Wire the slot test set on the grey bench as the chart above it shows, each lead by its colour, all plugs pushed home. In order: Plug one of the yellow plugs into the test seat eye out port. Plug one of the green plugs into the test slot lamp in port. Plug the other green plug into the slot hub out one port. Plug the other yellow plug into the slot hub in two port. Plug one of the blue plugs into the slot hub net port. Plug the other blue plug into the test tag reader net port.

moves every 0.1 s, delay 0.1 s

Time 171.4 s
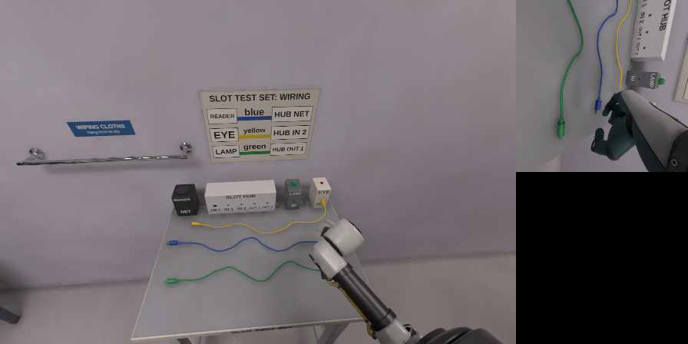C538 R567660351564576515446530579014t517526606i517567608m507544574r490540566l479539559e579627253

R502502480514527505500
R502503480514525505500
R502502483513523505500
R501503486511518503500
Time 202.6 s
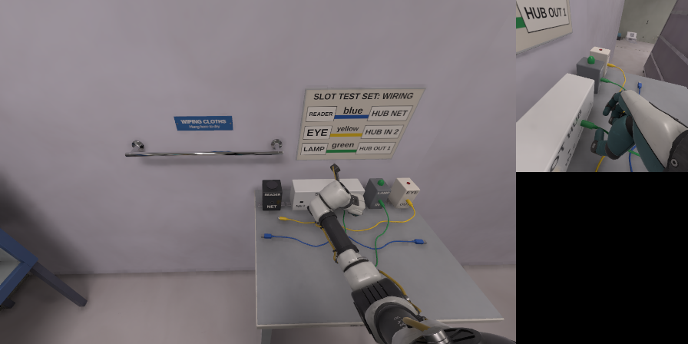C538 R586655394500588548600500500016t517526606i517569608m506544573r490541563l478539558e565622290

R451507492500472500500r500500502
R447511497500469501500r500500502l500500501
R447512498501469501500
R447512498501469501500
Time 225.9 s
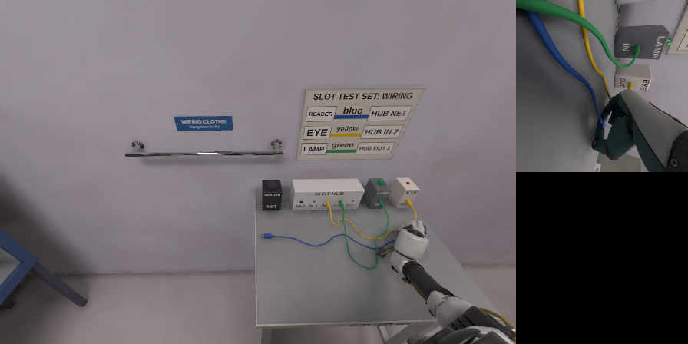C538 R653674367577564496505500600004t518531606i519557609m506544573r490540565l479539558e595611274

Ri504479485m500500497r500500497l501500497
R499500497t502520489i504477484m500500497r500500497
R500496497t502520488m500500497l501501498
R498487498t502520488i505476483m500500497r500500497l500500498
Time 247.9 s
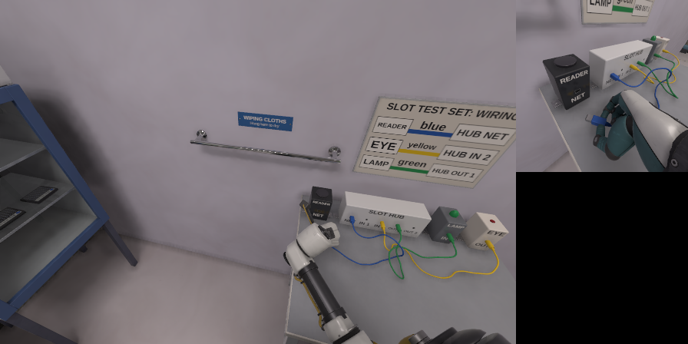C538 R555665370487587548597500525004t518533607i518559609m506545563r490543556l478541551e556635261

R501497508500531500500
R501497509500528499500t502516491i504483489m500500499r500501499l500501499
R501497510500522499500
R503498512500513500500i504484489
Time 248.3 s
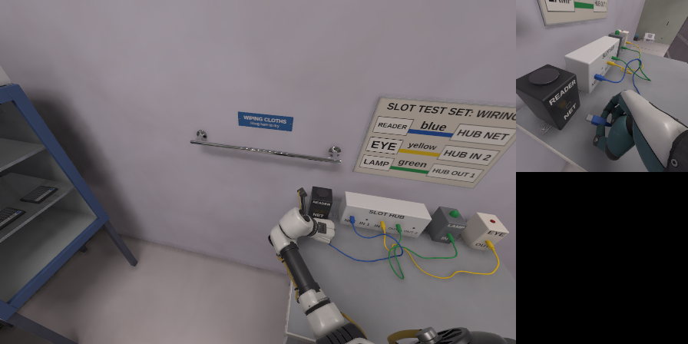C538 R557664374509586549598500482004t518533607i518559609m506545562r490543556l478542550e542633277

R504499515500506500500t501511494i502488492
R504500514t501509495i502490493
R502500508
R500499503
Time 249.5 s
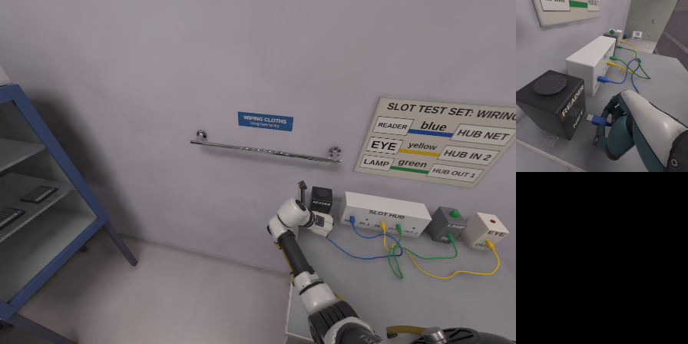C538 R558664380512587549597500477004t518533606i518559608m506545562r490544555l478542550e540630283

hold
hold
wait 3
R500497504499502498500
R501496508499503497500
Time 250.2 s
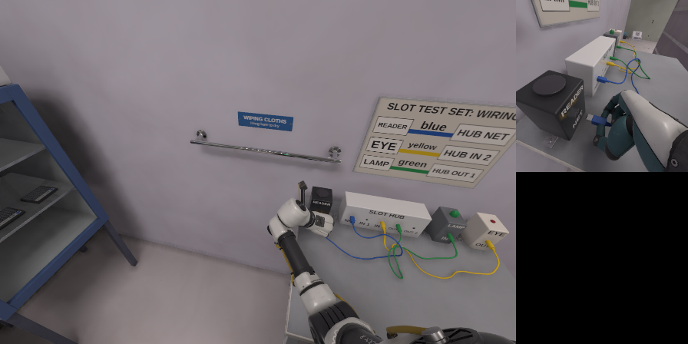C538 R559664380513587548597499476004t518533606i518559608m506545562r490544555l478542550e540630284

R501496509499502497500
R502498507
R502498506
R501498506
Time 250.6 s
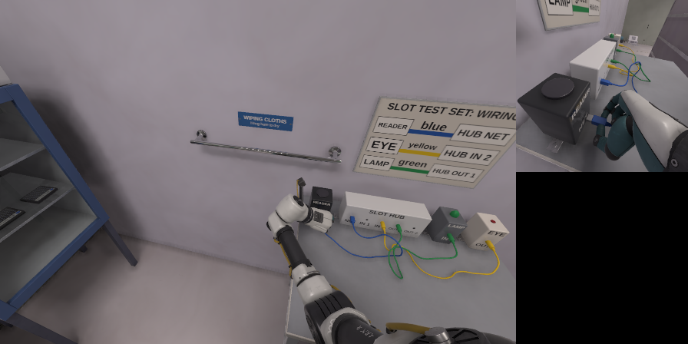C538 R560664383516587547597496475004t518533606i518559608m506545562r490544555l478542550e539628288

R501498506
R501498505
R501498505
R501497506t501510495i502488493m500500501
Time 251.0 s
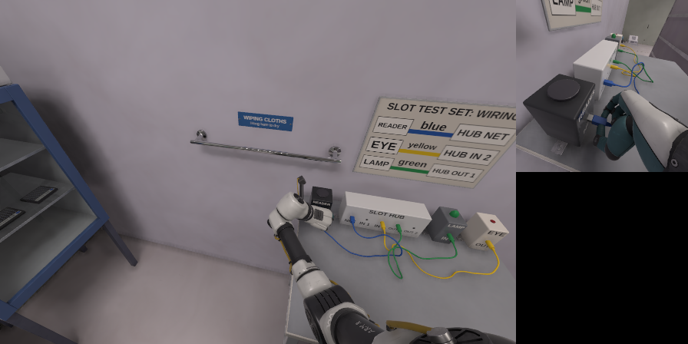C538 R560664386516587547597496475004t518533606i518559608m507545562r490544555l478542550e539627290

R501497505t502512494i503486492
Rt502514493i503484490
Rt503516492i504483489
Rt503518490i504481487
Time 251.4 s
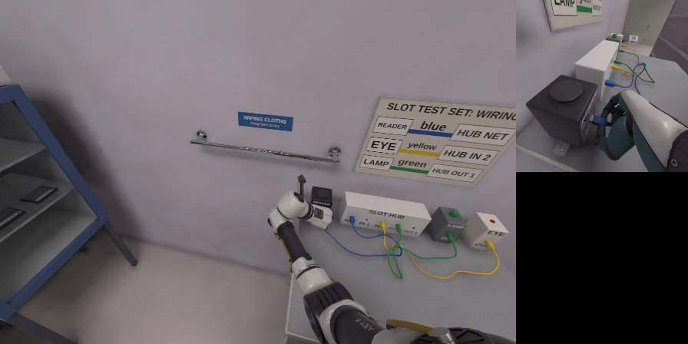C538 R561664387516587547597496474003t517534606i519559608m506545563r490544555l478542550e538626292

Rt504520489i504480486
hold
Rt502510495i502489494
R500498500t500500499i500499500
R500499498501499501500t500498500i500502500
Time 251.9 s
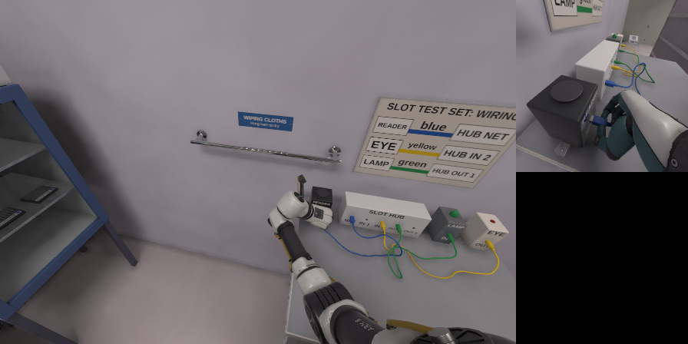C538 R561664387516587547597496474004t516533606i518559608m506545563r490544555l478542550e539626292

R499499495501498503500t500495501i500504500
R498499492501498503500i500504499
R497498488t500498500
R497499488i499502500m500499504r500499502l501498502
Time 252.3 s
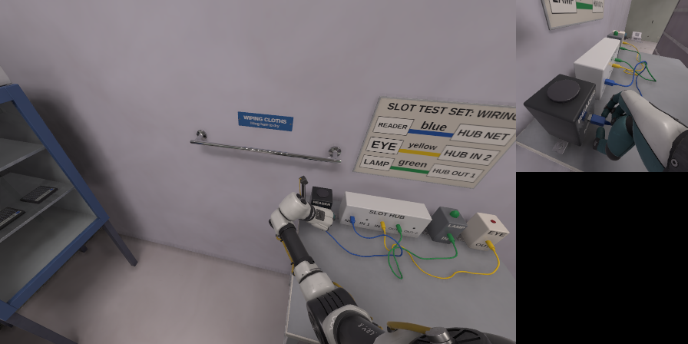C538 R560664385512587549597500477010t516529607i518563608m506545563r490544555l478542550e540627289

Rt501501499m500498507r500497504l500499502
Rt501500500m500498507r500498504l500499504
Rt501500500m500500506r500498504l500499503
Rm500501504r500499506l501498506
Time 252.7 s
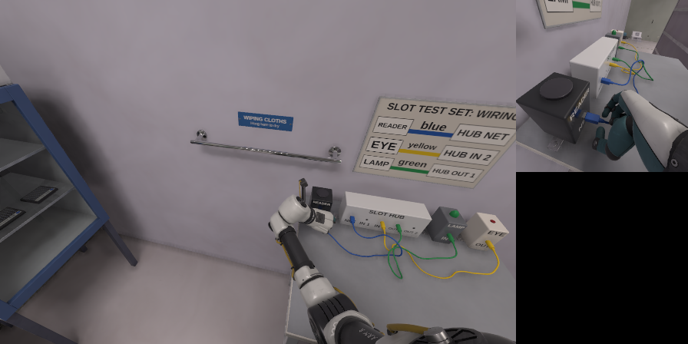C538 R560664383512587549597500477010t517529606i517565608m506543570r490541560l478541554e540629287

R500498499t501505500i501495500m500501503r500500506l501499505
Rr500500504
Rt500504500i501494499
Ri501494500
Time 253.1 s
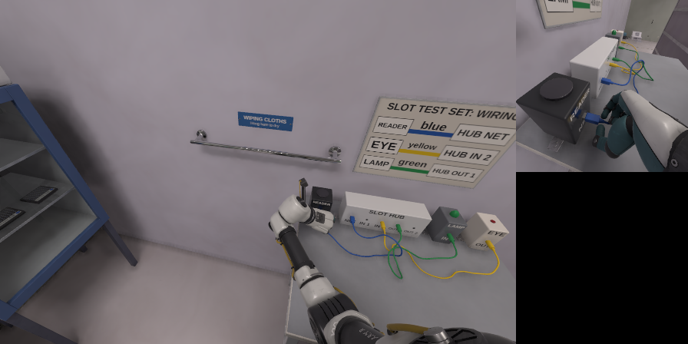C538 R560664383512587549597500477004t518533606i518560608m507544574r490540566l479539559e540629287

Ri500495500
Rt500502500i499500500
Rt500503500
Rt500502499i501496498
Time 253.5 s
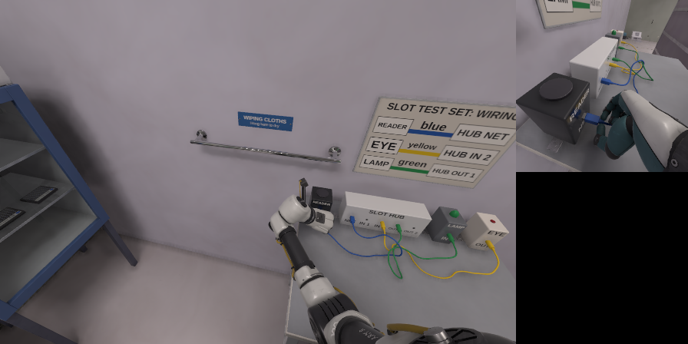C538 R560664383512587549597500477001t517535607i518557608m507544574r490540566l479539559e540629287

Rt501509494i502487493m500500498r500501498l500500498
Rt502515489i504482488m500500497r500500497
R499497501t502518488i501482487m500500497r500500497l501500497
R499496505t502518489i500482488m500500497r500500497
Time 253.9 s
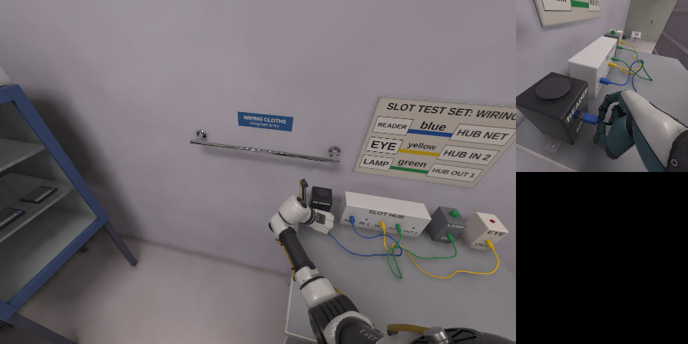C538 R560664383512587548597500476000t518538604i521554607m507544572r490540564l478539557e540629286

R499497507t502515492i502484490m500500497r500500497l501501498
R501496509t503516491i503483489m500500497r500500497l500500498
R501496511t504517490i504482488m500500497r500500497l500500498
R502496513501499501500m500500497l500500498
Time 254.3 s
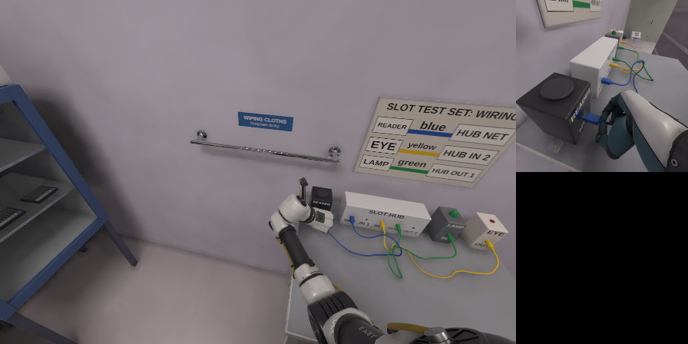C538 R560664384512587548597499476000t516538604i519554607m507544568r490540560l479540554e540628289

R501496514m500500497r500501497l500501498
R501495512
Rm500501498l500501498
R501495512m500501498r499501499
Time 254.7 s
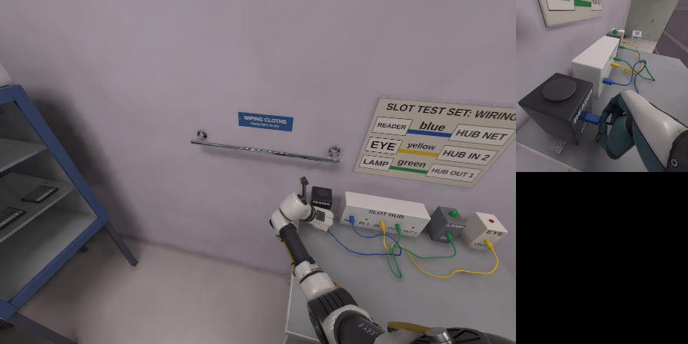C537 R561664386511587548597500476000t516538604i519553607m507544564r490541557l478541552e541627291

hold
hold
R500496506t503514492i503485490m500500501r500501500
R500498501t502502498i501499497m500500502r500500502l500500503
Rt501488502i498515501m500499506r500499506l501498507
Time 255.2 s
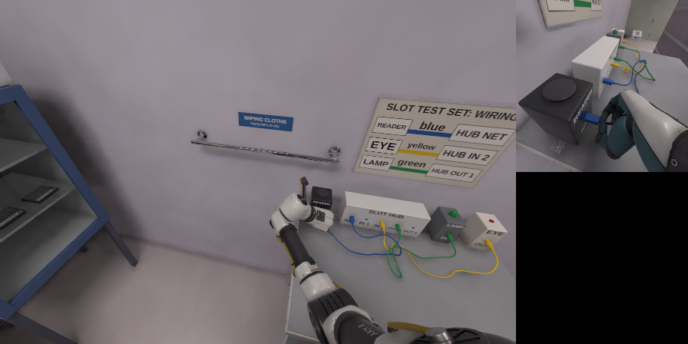C538 R561664386511587549597500477000t516538604i519553607m507545563r490542557l478541551e541628290

R500498501t500482502i497519501m500498508r500499505
Rt500483502i497521502m500499508l500499502
R499497499t500489501i498510500m499500505r500500502l500500502
R498491494t500497500i500503500r500500502
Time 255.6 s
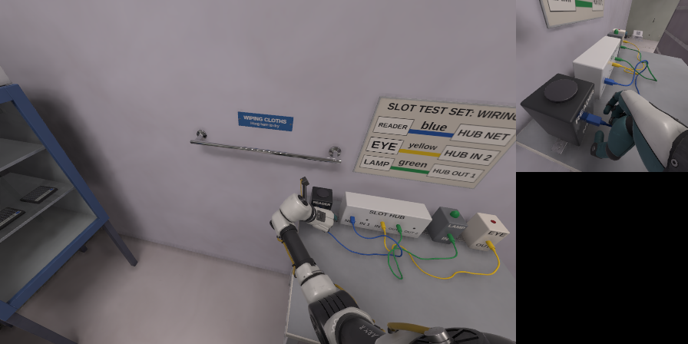C538 R561664385511587549597500477024t517520606i516574607m507543573r490541562l478539557e541628288

R497483490i500499500m500500501r500500502
R495479484t500501500r500500502l500500501
R495478478
R495476468
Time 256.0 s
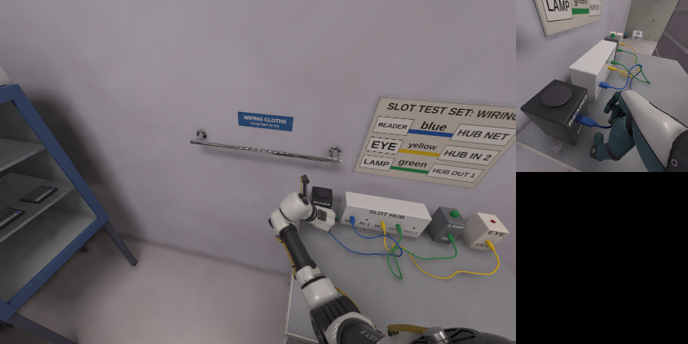C538 R559658381511587549597501477025t516519606i516575607m506543574r490541565l478539559e541629286

R497474459501500499500r500499501
R502474454503500499500
R506474453505500498500
R509473453506501498500
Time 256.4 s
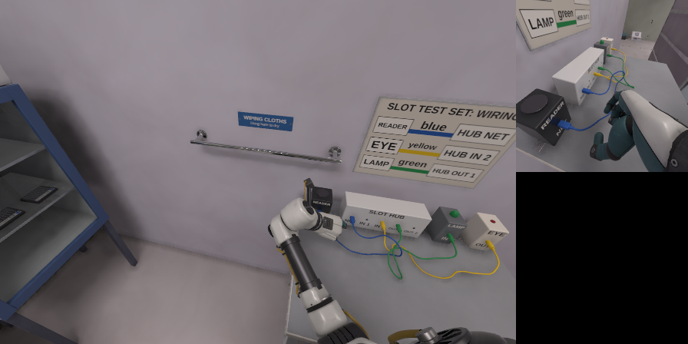C538 R560649365511585551597501477025t516519606i516575607m506543574r490540566l478539559e544633274

R509474453505501498500
R509475456505500499500
R508477461504500499500
R506482470503500499500
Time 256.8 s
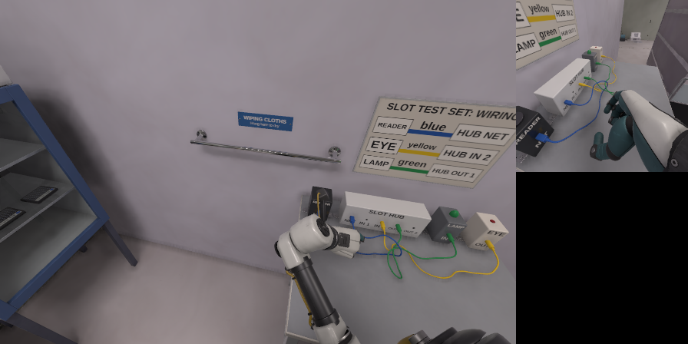C538 R564638347513581558597501477025t516519606i516575607m506543574r490540566l478539559e550636259

R503488480502500499500
R501494490
hold
hold
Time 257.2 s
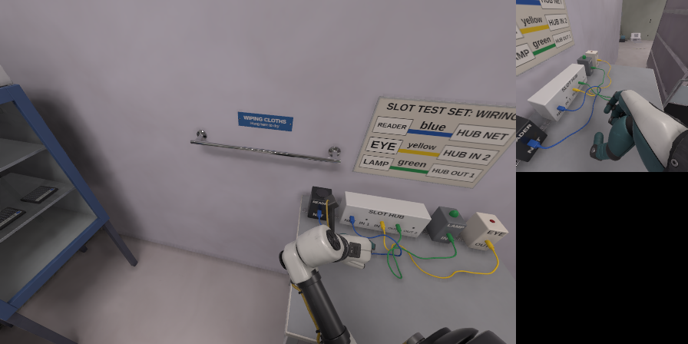C538 R565634340514579560597500477025t516519606i516575607m506543574r490540566l478539559e553636251

hold
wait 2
R498499501
hold
hold
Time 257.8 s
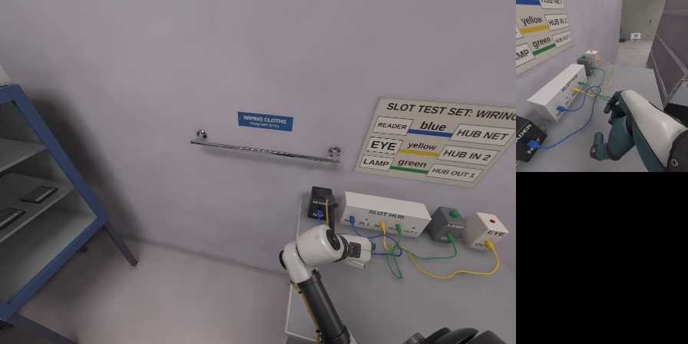C538 R565634340514579560597500477025t516519606i516575607m506543574r490540566l478539559e553636251

hold
hold
hold
hold
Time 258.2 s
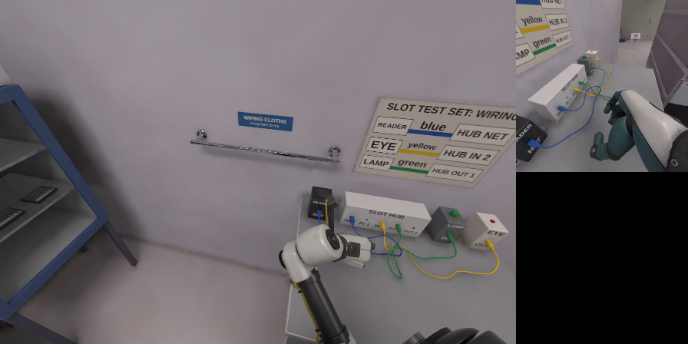C538 R565635340514579560597500477025t516519606i516575607m506543574r490540566l478539559e553636251

hold
hold
hold
hold
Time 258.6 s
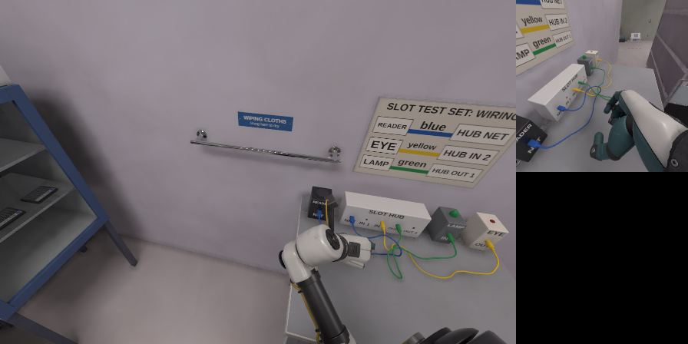C538 R565635340514579560597500477025t516519606i516575607m506543574r490540566l478539559e553636251

done
